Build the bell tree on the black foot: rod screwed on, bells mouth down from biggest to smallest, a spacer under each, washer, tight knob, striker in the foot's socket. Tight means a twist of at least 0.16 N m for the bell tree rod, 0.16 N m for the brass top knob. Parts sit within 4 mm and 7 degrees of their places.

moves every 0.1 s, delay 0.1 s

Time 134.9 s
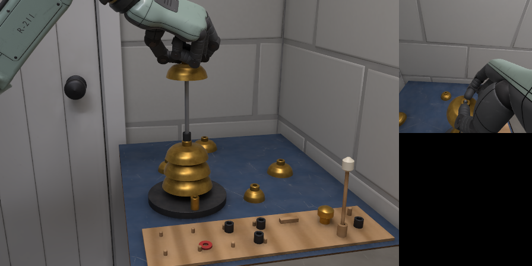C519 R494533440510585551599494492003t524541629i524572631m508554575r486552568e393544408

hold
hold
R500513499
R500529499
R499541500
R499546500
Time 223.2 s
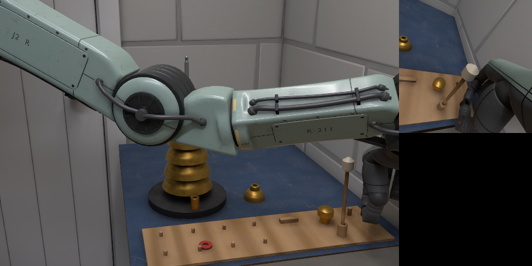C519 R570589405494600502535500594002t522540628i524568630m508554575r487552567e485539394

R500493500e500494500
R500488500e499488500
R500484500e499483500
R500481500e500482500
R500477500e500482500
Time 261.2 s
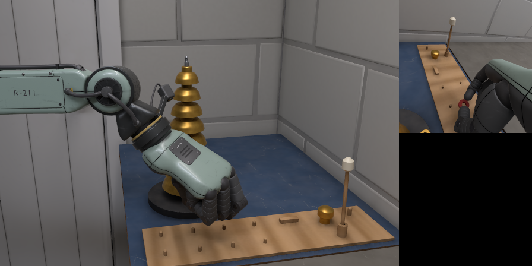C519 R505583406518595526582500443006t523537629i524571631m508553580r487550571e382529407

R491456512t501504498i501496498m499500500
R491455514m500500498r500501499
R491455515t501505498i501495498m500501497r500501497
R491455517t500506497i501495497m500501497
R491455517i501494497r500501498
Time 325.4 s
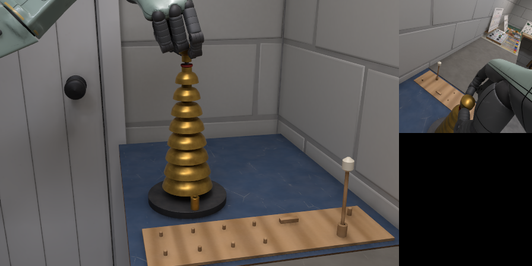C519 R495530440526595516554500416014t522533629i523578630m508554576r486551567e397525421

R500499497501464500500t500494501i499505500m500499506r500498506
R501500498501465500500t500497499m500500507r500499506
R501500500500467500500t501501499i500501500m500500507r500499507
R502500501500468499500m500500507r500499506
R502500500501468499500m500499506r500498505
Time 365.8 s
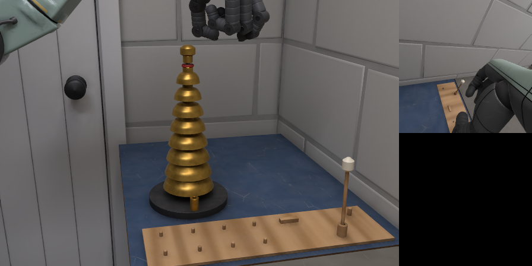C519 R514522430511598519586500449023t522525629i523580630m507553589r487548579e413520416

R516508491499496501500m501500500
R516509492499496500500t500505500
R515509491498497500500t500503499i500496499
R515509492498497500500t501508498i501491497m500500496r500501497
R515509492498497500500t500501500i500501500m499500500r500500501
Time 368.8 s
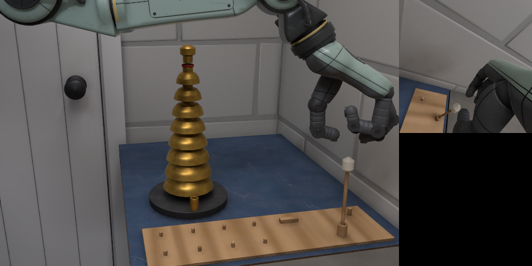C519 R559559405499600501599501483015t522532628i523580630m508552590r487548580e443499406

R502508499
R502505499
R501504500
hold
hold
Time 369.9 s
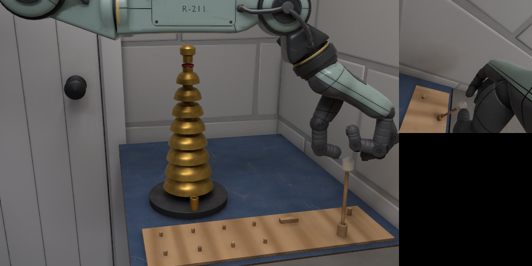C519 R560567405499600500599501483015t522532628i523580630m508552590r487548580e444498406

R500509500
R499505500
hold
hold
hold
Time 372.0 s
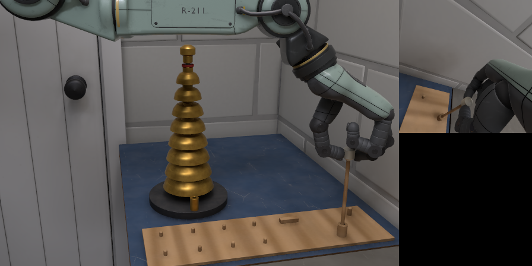C519 R560562405500600500599500483004t522538628i525570630m508553581r487548572e442500406

R480479506500496501500
R471484509500494501500m500501497r499501497
R464489511500492501500
R459492512500491501500
R455494513500491501500r500502499
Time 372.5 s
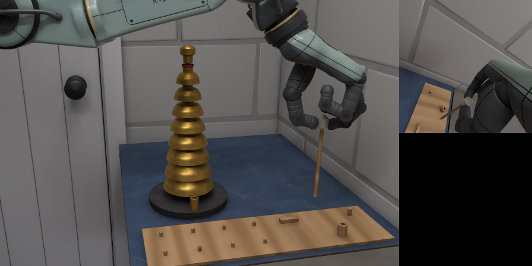C519 R545553409500600499600499494004t522538628i524570630m508554576r486550568e427512407

R454497513500491501500
R455499513500490501500
R455500514501490502500
R455501514500490502500
R455503513500490501500
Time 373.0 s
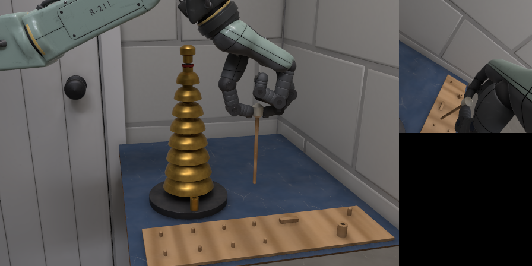C519 R519551417501600499599499512004t522538628i524570630m508554576r486552567e406523408

R459507512501491501500
R465511510500493502500
R474514508500495501500
R484515505501496501500
R492515503
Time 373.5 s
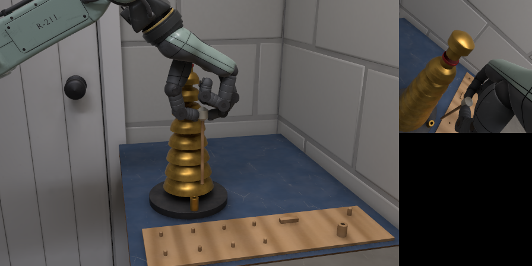C519 R500556422501600499597500526004t522538628i524570630m508554576r486552567e391528408

R497512501
R499508500
hold
hold
hold
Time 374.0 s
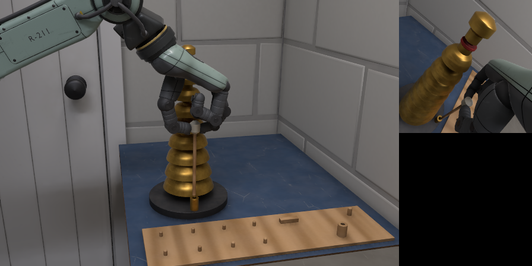C519 R499561423500600500596501527004t522538628i524570630m508554576r486552567e389528408

R500500500
hold
R500502501
R500504502
R500505502
R500506501
hold
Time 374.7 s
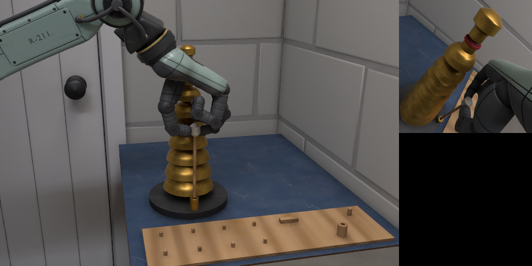C519 R499563423499600500596501527004t522538628i524570630m508554576r486552567e389528408

hold
hold
hold
R500504500
R500509499
R500510499
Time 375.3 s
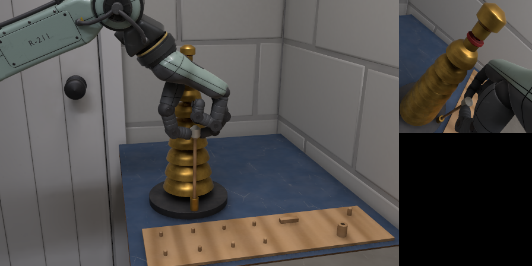C519 R499564423499600500596501527004t522538628i524570630m508554576r486552567e388528408

R500508500
R501506500
R500504500
hold
R500500500
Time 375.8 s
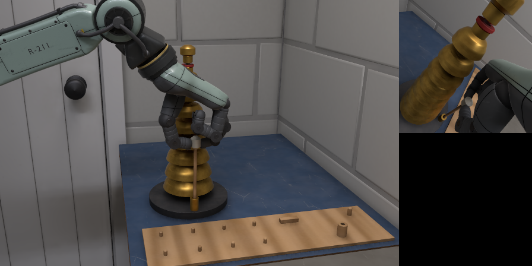C519 R499568423499600500596501527004t522538628i524570630m508554576r486552567e387528408

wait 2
Rt501506499i501494497
R500499500t500502500i500498499
Rt500499500i500501500
R500498498
R502497494t500499499
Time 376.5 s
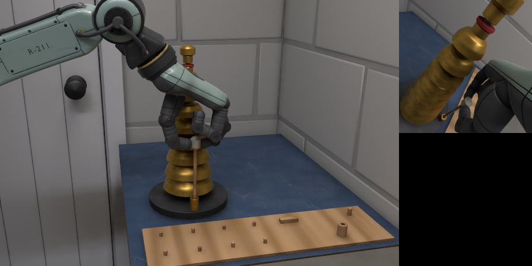C519 R499568423500600500596501527006t522537628i524571631m508554576r486552567e388528408

R503496490i500501500
R505494481t500497500i499503500
R508491473t501493501i499509499m500499504r500498503
R511486470t501490503i499511500m500499507r500497507
R514480471t500490502i499511500m500500507r500497508
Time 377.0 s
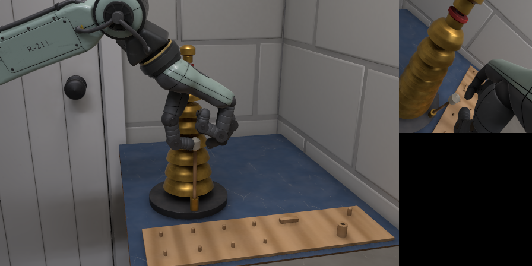C519 R502564413500600500596500527015t522531628i523578630m508553578r486551569e392527405

R517473474500500500500t499494500i499508500m500500507r500499507
R520468477m500500507r500500505
R518470481t500501499
R515475486r500500502
R510482490m500500501
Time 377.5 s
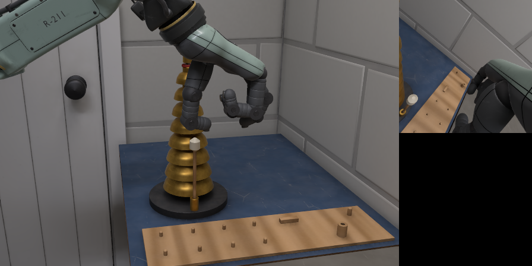C519 R512549400500600500596500527027t522524629i522588630m508553589r486549579e406523401

R506488494
R503495497
hold
R500500500
hold
R500501501
R499506504500499500500
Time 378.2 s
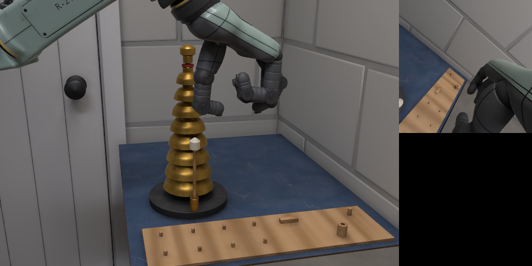C519 R514544398500600500596500527026t522525629i522588630m508553589r486549579e409522400

R498513507500498500500
R496521511500497500500
R495528516500496500500
R494534521500496500500
R493535524500496499500
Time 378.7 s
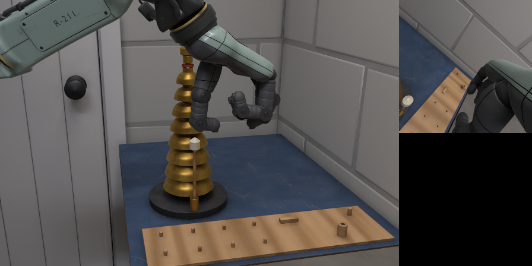C519 R513556404499600500595501532026t522525629i522588630m508553589r486549579e404524402

R493529525500496499500
R494520524
R495512519500499500500
R497506513500499500500
R498502509
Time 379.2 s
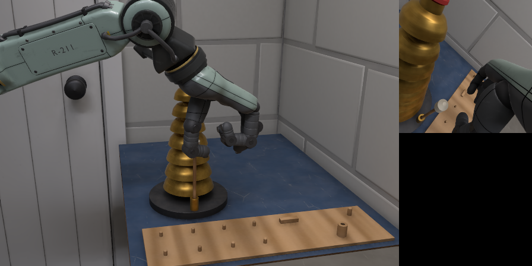C519 R509568416500600499593501536026t522525629i522588630m508553589r486549579e399526406

R498500508
R498500508
R498500506
R499500504
R499500504
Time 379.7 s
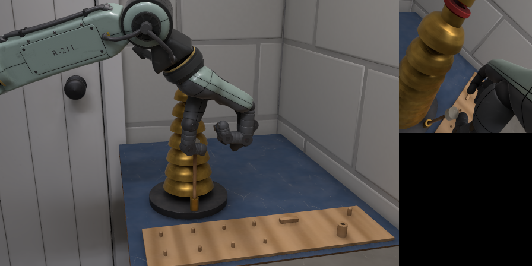C519 R508568420500600499593500537026t522525629i522588630m508553589r486549579e398526406

R499500504
R500499503
R500499503
hold
R500500501
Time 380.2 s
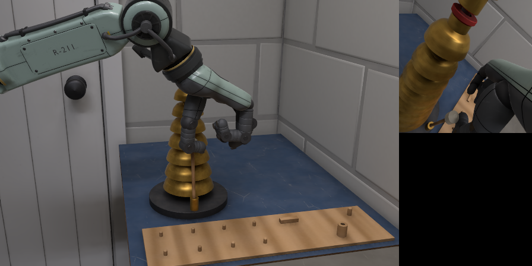C519 R508568422500600499593500537026t522525629i522588630m508553589r486549579e397526407

hold
hold
R500500501
R501500502
R501500502
R501500501
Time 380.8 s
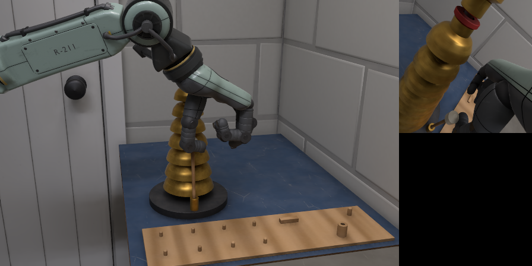C519 R508568423500600500593500537026t522525629i522588630m508553589r486549579e398526407

hold
R500500501
hold
R500500500
hold
R500500499
R501500496
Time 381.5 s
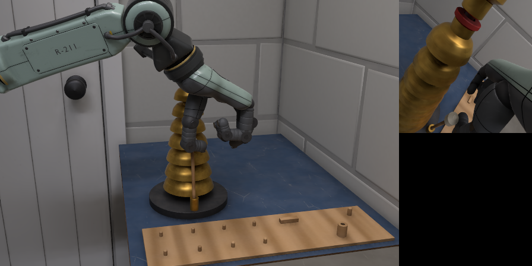C519 R509568423500600500593500537026t522525629i522588630m508553589r486549579e398526407

R502499492
R503497488
R505493484
R507488478
R509482473
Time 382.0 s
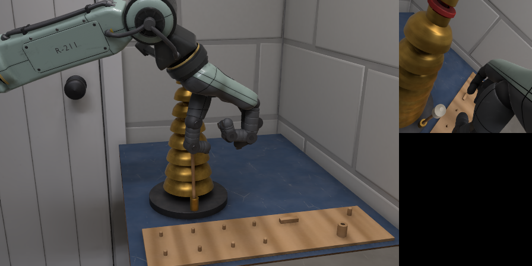C519 R511565415500600500593500537026t522525629i522588630m508553589r486549579e401525405

R510476470
R510473470
R510475474500500500500
R508479480
R505486486
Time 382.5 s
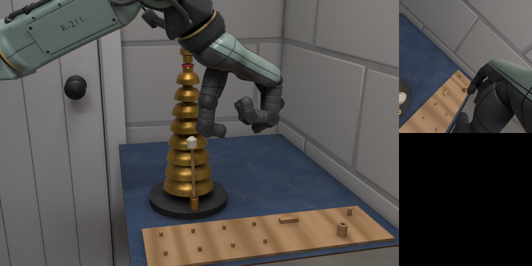C519 R516552400500600500593500537026t522525629i522588630m508553589r486549579e410522400

R503491492
R501496497
hold
R500500500
hold
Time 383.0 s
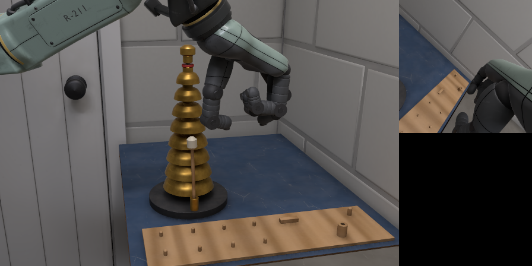C519 R517549398500600500593500537026t522525629i522588630m508553589r486549579e411521399

hold
hold
hold
hold
hold
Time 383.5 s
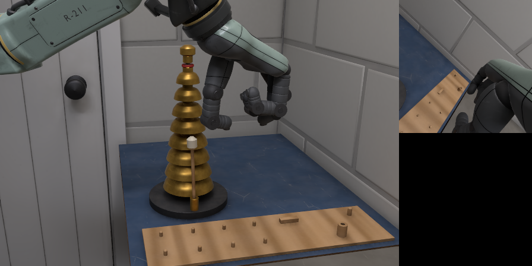C519 R517549398500600500593500537026t522525629i522588630m508553589r486549579e411521399

done
